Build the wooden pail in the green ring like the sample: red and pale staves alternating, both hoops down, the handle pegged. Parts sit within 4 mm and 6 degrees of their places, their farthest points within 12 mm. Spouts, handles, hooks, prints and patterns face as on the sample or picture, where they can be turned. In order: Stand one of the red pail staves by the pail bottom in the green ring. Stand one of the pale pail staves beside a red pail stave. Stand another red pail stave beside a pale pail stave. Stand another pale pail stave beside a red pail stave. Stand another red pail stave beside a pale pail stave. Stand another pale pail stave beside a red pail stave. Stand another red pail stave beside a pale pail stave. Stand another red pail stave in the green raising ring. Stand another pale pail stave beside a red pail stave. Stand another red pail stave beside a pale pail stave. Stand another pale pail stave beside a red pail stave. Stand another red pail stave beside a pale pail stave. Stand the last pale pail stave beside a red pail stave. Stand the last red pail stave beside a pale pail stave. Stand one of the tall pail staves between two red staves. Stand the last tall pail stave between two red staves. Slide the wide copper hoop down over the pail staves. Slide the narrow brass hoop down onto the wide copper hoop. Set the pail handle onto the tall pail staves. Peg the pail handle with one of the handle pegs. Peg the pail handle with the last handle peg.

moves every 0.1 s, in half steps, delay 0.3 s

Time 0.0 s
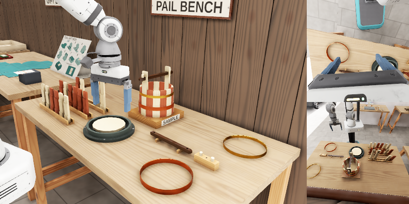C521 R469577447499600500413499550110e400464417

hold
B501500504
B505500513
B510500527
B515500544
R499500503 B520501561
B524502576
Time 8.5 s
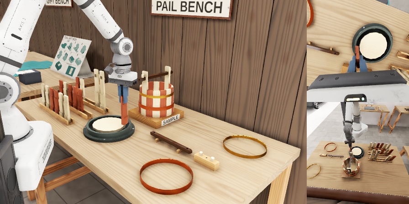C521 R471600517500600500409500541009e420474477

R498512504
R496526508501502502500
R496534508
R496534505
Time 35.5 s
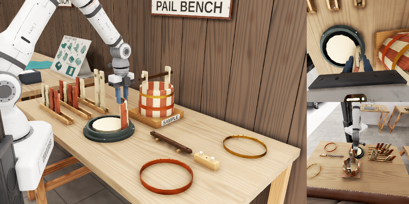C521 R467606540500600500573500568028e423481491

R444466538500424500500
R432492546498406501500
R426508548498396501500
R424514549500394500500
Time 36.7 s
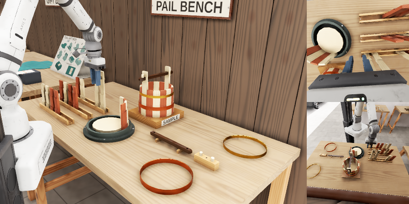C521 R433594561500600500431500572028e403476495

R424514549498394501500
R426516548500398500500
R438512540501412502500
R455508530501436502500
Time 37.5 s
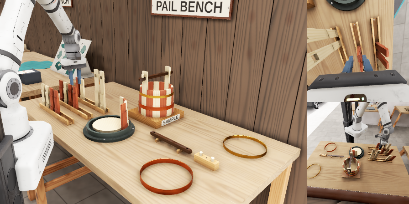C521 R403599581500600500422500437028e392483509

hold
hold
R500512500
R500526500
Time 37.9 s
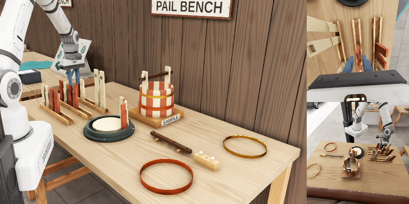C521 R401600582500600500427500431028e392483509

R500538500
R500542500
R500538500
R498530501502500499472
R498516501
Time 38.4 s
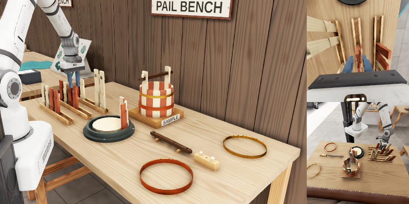C521 R401604582500600500427499432028e392485512

hold
hold
hold
hold
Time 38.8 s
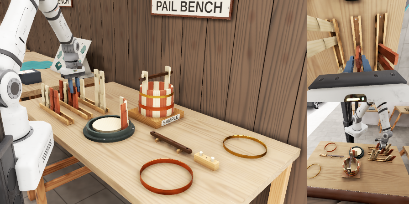C521 R401611582500600500427500432019e392488515

R500496500
R500480500
R502456499
R502428499
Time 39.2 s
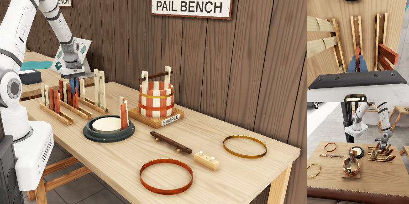C521 R401611582500600500427500432009e392488515

R505414497500506500500
R517426489498522501500
R530450480498540501500
R549478469500564500500
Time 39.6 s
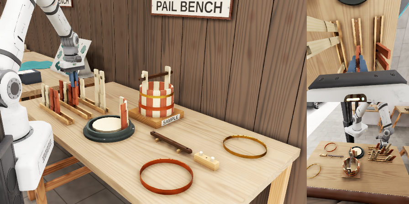C521 R401600582500600501427501432009e392484510

R562498463500582500500
R570508457500594500500
R573512455500598500500
R572512454500598500500
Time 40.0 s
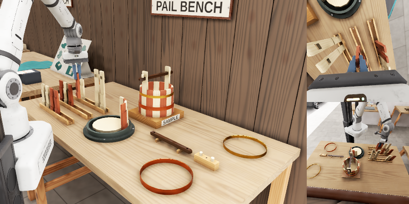C521 R409591577500600500408500462009e394479503

R572510454500598500500
R572510454500598500500
R573510455500598500500
R572510454500598500500
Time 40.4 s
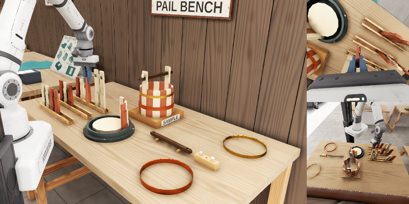C521 R424594568499600500405499530009e400478499

R572510454500600500500
R573510455499600498500
R572512456499598498500
R570510457500594500500
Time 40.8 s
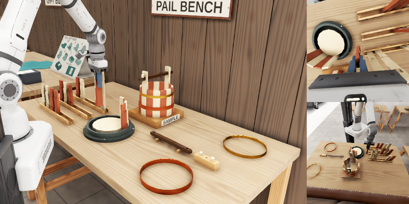C521 R439596558499600500447499585009e406477495

R564508459500588500500
R550506466500568500500
R531506479499546498500
R515502490499522498500
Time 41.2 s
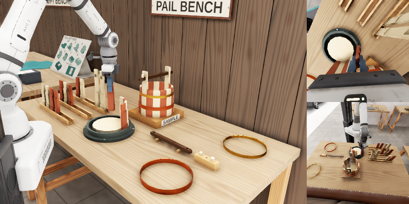C521 R454598549499600500514500599009e413478492

hold
R500498500500500500500
R500500500
R500502500
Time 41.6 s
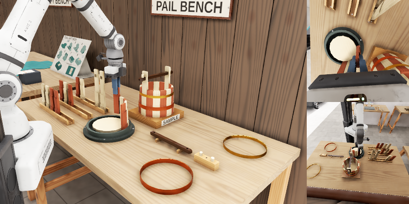C521 R460599545500600500542500591009e417478491

R502514496
R503528493
R506536494
R504534495
R502530496
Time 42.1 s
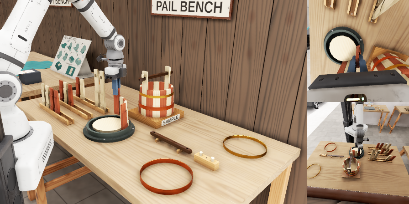C521 R460601545500600500542500591009e418479491

R501528497502500499500
R500516500
hold
hold
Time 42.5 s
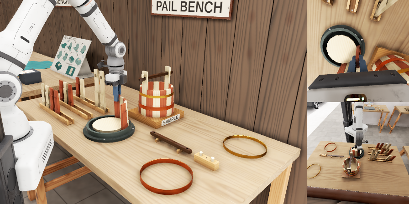C521 R461608544500600500541500591009e421481494

R500500500500500500519
hold
hold
hold
hold
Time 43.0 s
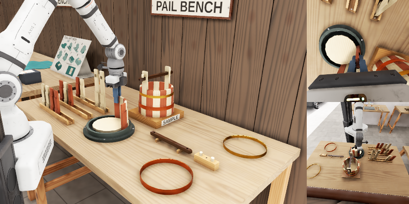C521 R460609544500600500541500591010e421482495

hold
R500488500
R500468500
R500440500
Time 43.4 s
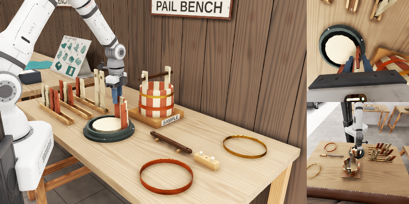C521 R460609544500600500541500591028e421482495

R500416500
R490414507500490500500
R475428520500474500500
R451456538498452501500
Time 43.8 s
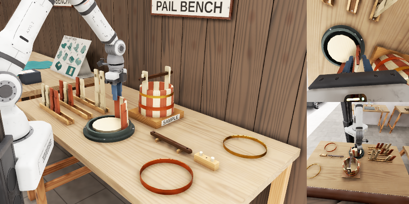C521 R460605544500600500541500591028e419479492

R430484557498428501500
R414504570500410500500
R406510575500402500500
R405510577500400500500
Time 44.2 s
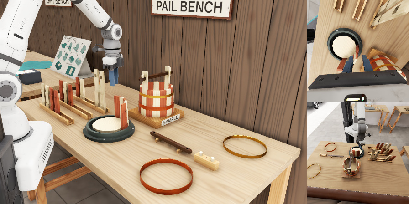C521 R455588548500600500524500597028e412475487

R403512578500398500500
R403512578500398500500
R403512578500398500500
R407512580501400502500
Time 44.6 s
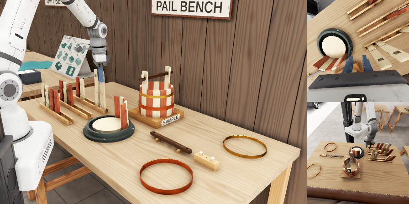C521 R437590563500600500458500591028e405476495

R413514583499400503500
R428516594500400500500
R449520610500402500500
R466522617500404500500
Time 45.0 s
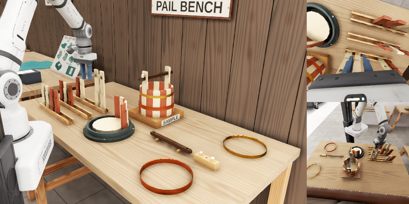C521 R417592579500600500408500539028e398481505

R476524618500408500500
R482520599501422502500
R487514574503444501500
R495508542503468501500
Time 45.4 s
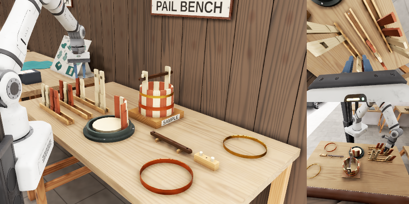C521 R405596601500600499405500470028e394493520

R498502518502486499500
hold
hold
hold
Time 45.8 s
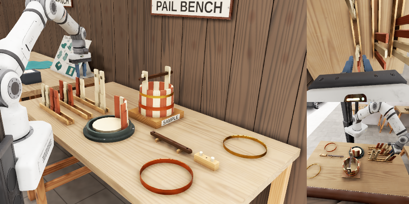C521 R401600617500600500426500433028e393506531

R500512500
R500526500
R500538500
R498542501
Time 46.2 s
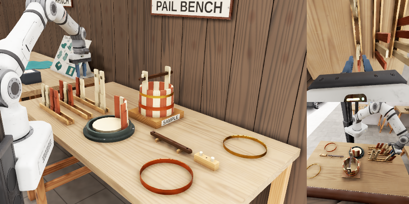C521 R401600618500600500427500431028e393507531

R498538501
R498532501500500500472
R500518500
hold
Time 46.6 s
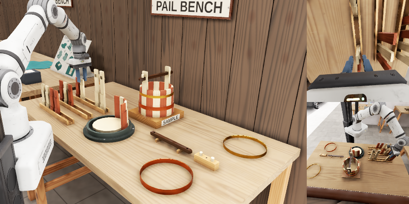C521 R401607618500600500427500431028e393510533

hold
hold
hold
R500496500
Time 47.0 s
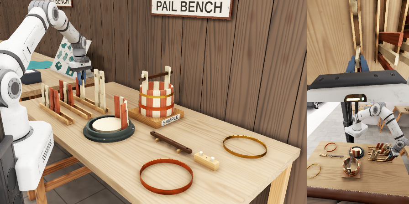C521 R401611618500600500427500431010e393512534

R499478498
R501454497
R502426496500502500500
R505412489500506500500
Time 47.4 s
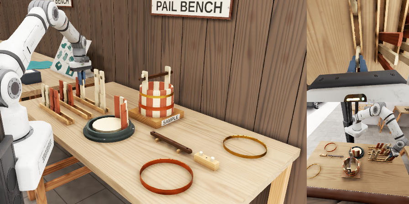C521 R401610618500600500427500431009e393512534

R513424469500524500500
R521448442500546500500
R534476414499570503500
R543494392499588503500
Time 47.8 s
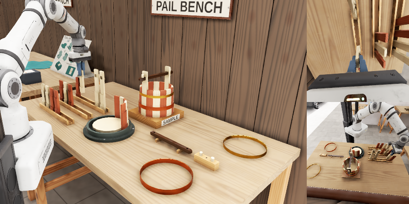C521 R402595616500600500425500434009e393505530

R548504381498596501500
R548504378499598498500
R546506379500598500500
R546506379500598500500
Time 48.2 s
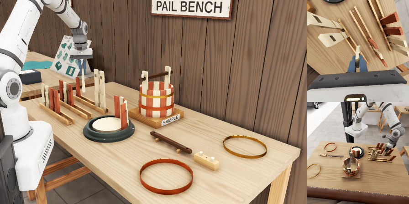C521 R409591598499600501402499482009e395491518

R553506382498598501500
R559508388498598501500
R578514404498596501500
R595518423500592500500
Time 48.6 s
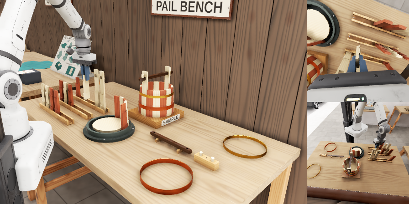C521 R418592576500600501409499542009e398479502

R607524440500586500500
R603522449499578498500
R581518462497560499500
R555512475499540498500
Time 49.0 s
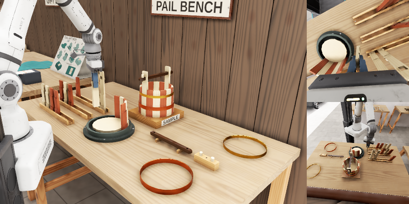C521 R434595556499600501457499590009e404475492

R528506488500520500500
R509502496500508500500
hold
hold
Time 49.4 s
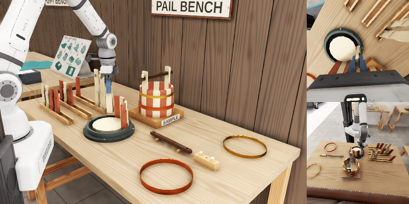C521 R451599547500600500502500600009e413477491

hold
hold
R503514498
R506528494
R507536493
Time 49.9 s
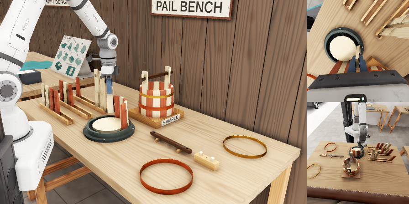C521 R452599547499600500504500600009e413477491

R505534497
R503532498
R502528499
hold
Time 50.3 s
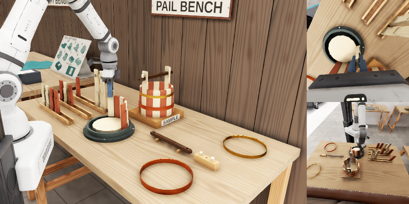C521 R453603546499600500504500600009e415479493

hold
R500502500
hold
R500502500500500500519
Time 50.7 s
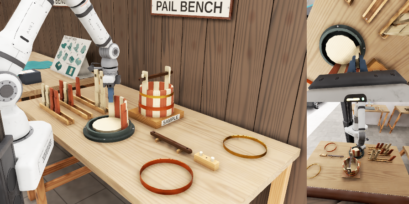C521 R453609546499600500504500600009e418481495

hold
hold
hold
hold
hold
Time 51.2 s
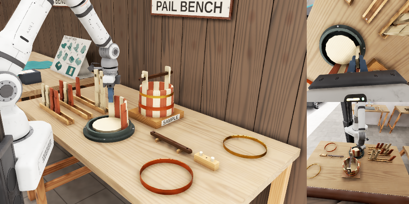C521 R453609546499600500504500600014e418481495

R500494500
R500476500
R500452500
R494426502500494500500
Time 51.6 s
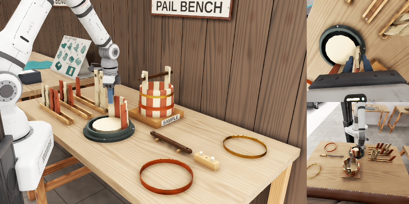C521 R453609546499600500504500600028e418481495

R483414504500484500500
R459426511500460500500
R433452519500434500500
R409482526500414500500
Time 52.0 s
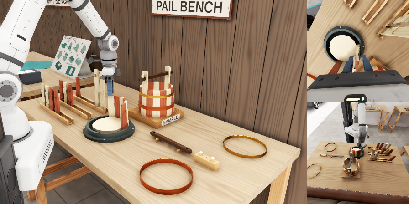C521 R452598546499600500501500600028e414477491

R395504530500402500500
R390516531500396500500
R390518531500394500500
R390520531500394500500
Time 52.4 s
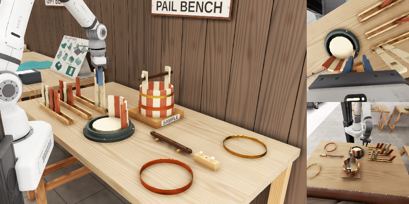C521 R437590550500600500453500588028e405472486

R389520529500394500500
R390520531498394501500
R392520530498396501500
R395520530501398502500
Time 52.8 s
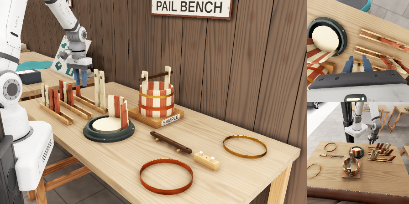C521 R414594556500600500405500531028e396472489

R400518527501404502500
R422512521500424500500
R447508514500448500500
R474504508501474502500
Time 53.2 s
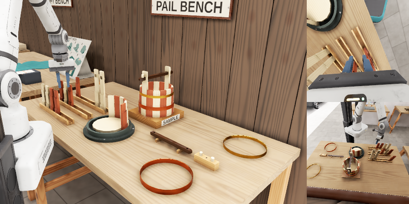C521 R392598562500600500409500458028e388474495

hold
hold
hold
R502512499
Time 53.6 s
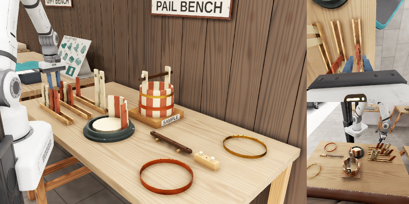C521 R382600564500600500427500431028e383475498

R502526499
R502538499
R501540502
R502538499
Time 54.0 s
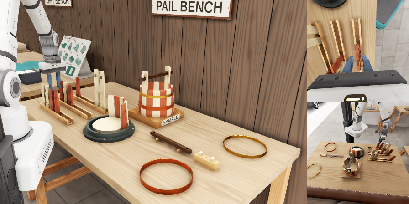C521 R383601564500600500427500432028e383476499

R502532499500500500472
R500518500
hold
hold
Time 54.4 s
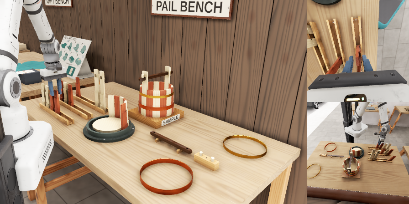C521 R383609564500600500427500432028e383479504

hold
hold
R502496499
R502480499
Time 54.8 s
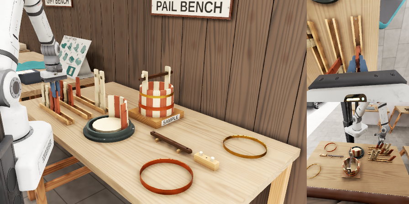C521 R383611564500600500427500432009e383480505

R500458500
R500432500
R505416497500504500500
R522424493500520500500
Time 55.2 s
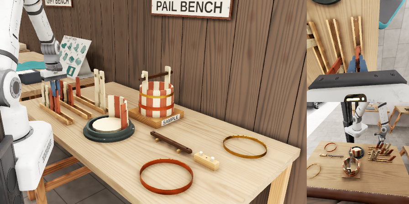C521 R383608564500600500427500432009e384479504

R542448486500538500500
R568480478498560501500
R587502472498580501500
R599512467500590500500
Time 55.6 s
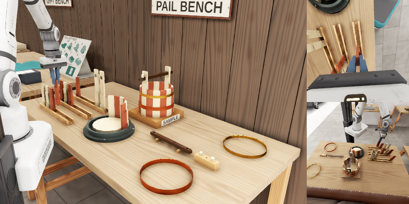C521 R386593563500600501421500439009e384473494

R603514467499594498500
R605514466499596498500
R603516467500596500500
R603516467500596500500
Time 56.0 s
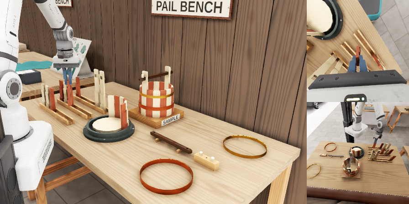C521 R404593558499600500400499492009e390472490

R602514465499594498500
R599514467499592498500
R591512470500584500500
R572510478500566500500
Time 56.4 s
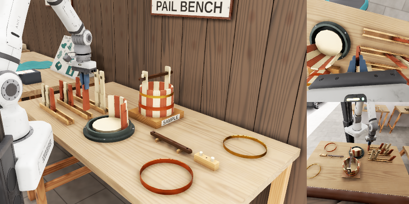C521 R425596551499600500418499558009e399472489

R548506485499544498500
R522504493499522498500
hold
hold
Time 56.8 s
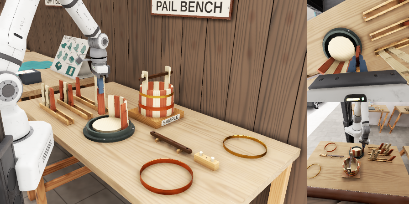C521 R443599545499600500460499592009e408474489

hold
hold
R503512498
R509526496
R509534496
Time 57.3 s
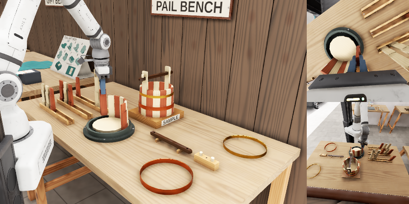C521 R444599545499600500465500594009e409475489

R506534498
R502532499502500499500
R502528499
R502516499
